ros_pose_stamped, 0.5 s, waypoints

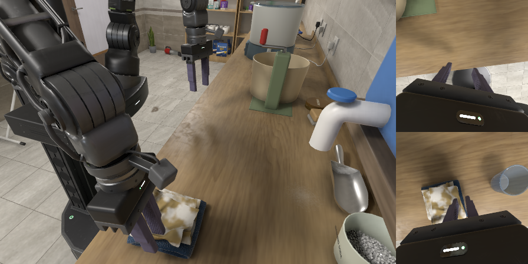R 515 -427 927, 20 2 -98, 7 -100 0, 22. L 418 110 978, 10 -4 -99, -34 -94 0, 60. Camera 648 -600 1296, -25 78 -58, 95 32 2
right_pose: {position: {x: 0.5147, y: -0.4271, z: 0.9270}, orientation: {x: -0.994, y: -0.034, z: -0.103, w: 0.005}}
right_gripper: {position: 0.0217}
left_pose: {position: {x: 0.4176, y: 0.1097, z: 0.9775}, orientation: {x: 0.983, y: -0.174, z: 0.052, w: 0.009}}
left_gripper: {position: 0.0595}

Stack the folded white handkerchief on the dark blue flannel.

right_pose: {position: {x: 0.5031, y: -0.4266, z: 0.9724}, orientation: {x: -0.994, y: -0.034, z: -0.103, w: 0.004}}
right_gripper: {position: 0.0337}
left_pose: {position: {x: 0.4175, y: 0.1100, z: 0.9776}, orientation: {x: 0.983, y: -0.174, z: 0.052, w: 0.010}}
